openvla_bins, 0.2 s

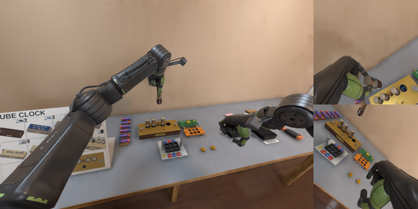R 289 135 451, 1 86 51, -31 -48 82, 17, tips 17 24 106, 17 70 108, 6 44 74, -10 41 66, -22 39 60. L 12 -71 617, 1 85 53, 18 52 -84, 12, tips 15 -29 124, 15 -67 125, 7 -45 63, -10 -43 56, -22 -42 51. Base. Camera 1327, 0 -85 -52

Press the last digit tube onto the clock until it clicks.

128 128 128 128 128 128 47 128 128 128 128 128 128 128 128 128 128 128 128 128 128 128 127 128 128 128 128 128 0 128 128 128 128 128 128 128 128 128 128 128 128 128 128 128 128 128 128
